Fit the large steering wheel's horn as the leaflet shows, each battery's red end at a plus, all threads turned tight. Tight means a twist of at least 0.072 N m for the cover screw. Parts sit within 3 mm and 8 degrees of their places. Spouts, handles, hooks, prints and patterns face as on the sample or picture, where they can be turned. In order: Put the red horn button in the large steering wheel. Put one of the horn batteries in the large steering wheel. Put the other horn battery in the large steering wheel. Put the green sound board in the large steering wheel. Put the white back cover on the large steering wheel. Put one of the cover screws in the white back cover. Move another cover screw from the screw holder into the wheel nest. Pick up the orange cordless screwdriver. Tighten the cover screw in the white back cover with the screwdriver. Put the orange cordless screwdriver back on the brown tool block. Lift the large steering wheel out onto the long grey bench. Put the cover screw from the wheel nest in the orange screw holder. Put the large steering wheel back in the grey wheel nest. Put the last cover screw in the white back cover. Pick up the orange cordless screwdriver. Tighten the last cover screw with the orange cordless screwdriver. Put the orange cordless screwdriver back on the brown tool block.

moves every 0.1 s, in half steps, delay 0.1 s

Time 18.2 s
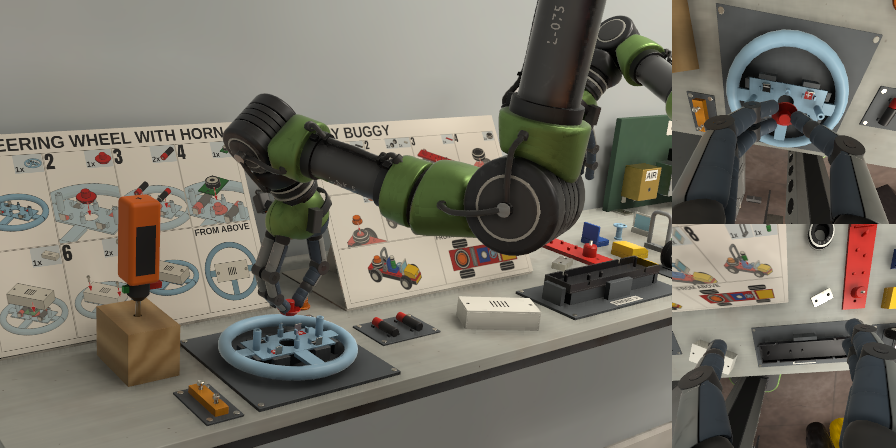C516 R601578629491599512580500560126t500425646i512574647m488574647e649540553 L493606531495600496576506564013t500516645i512486646m488485646e555553476

L506534492499500499500
L506540492
L503538494
L503532497
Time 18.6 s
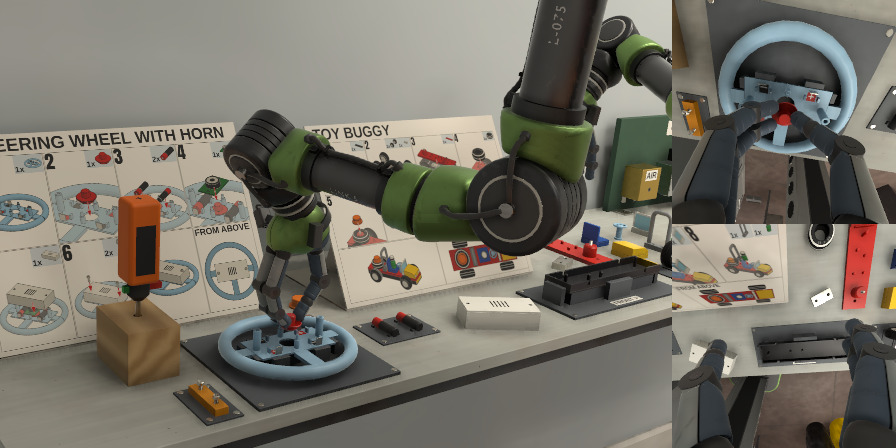C516 R601578629491599512580500560126t500425646i512574647m488574647e649540553 L493612530496600496576506564013t500516645i512486646m488485646e555553475

hold
L501508499
hold
hold
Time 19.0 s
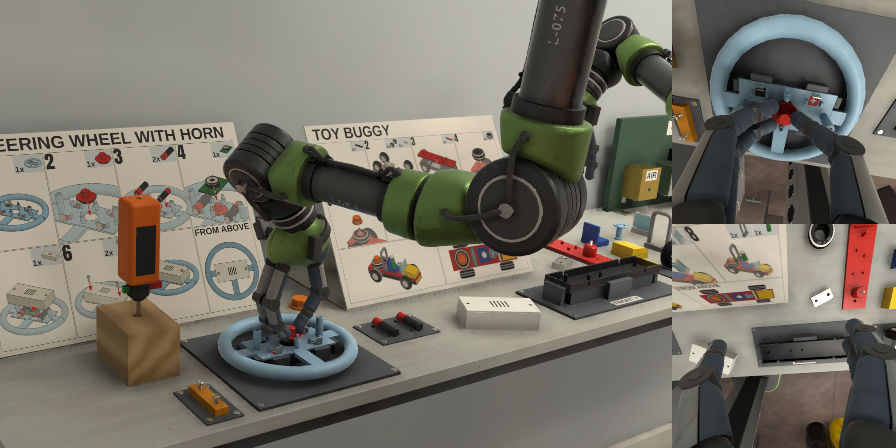C516 R601578629491599512580500560126t500425646i512574647m488574647e649540553 L493615530496600496577506564013t500516645i512486646m488485646e555553475

hold
L501502499
L501504499
L501508499
L501508499
L501510499
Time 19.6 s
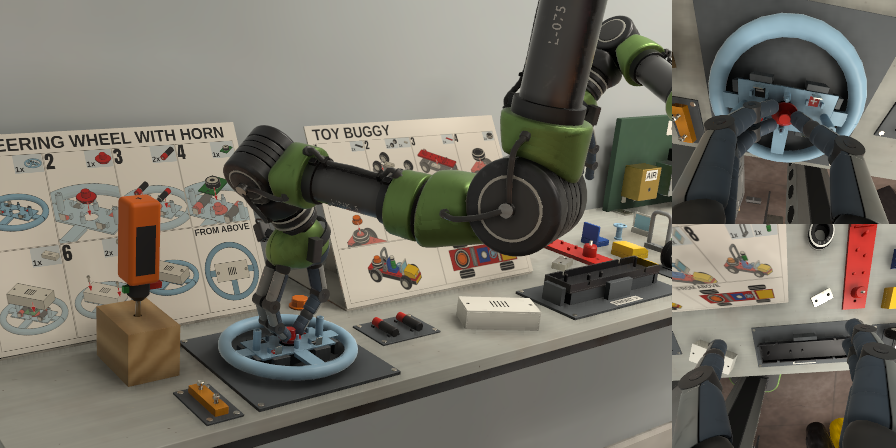C516 R601578629491599512580500560126t500425646i512574647m488574647e649540553 L493616530496600496576506564013t500516645i512486646m488485646e555553475

L501510499
hold
hold
L501498499
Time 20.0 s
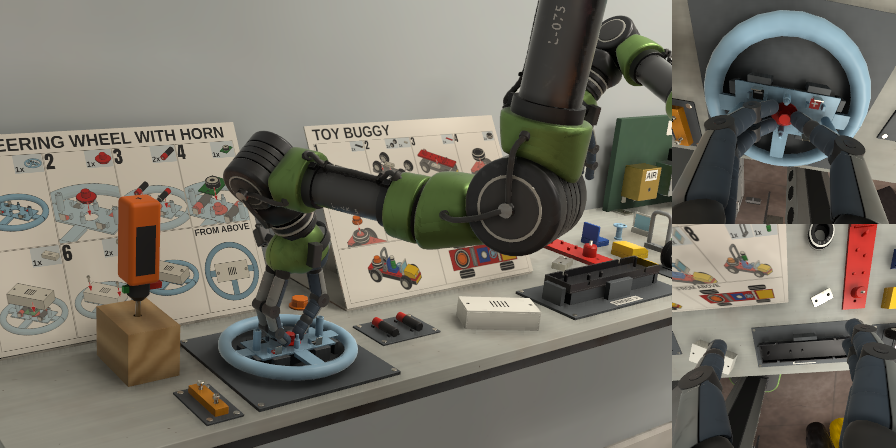C516 R601578629491599512580500560126t500425646i512574647m488574647e649540553 L493617530496600496576506564013t500516645i512486646m488485647e555553475

hold
hold
hold
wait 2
Lt500494498m500506498
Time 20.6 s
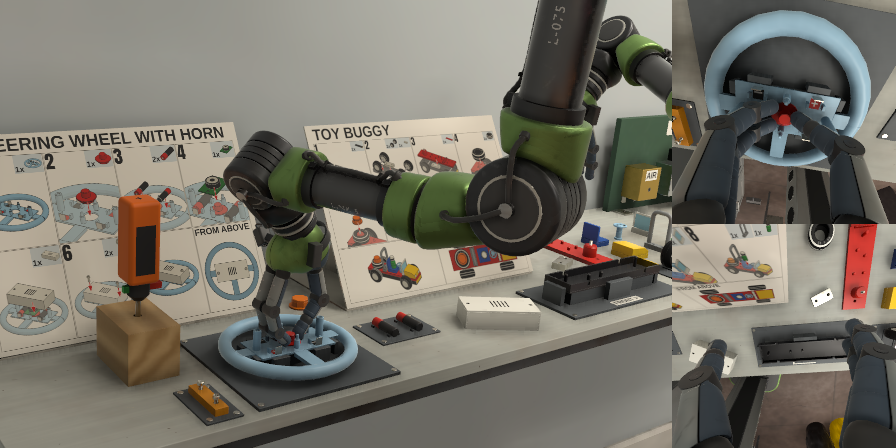C516 R601578629491599512580500560126t500425646i512574647m488574647e649540553 L493617530496600496576506564013t500516645i512486646m488485647e555553475

Lt500497499i500503499m500503499
Lt500501500i500499500m500499500
Lt500503501i500497500m500498500
Lm500497500
Lt500503501i500496500m500498500
Lt500503500
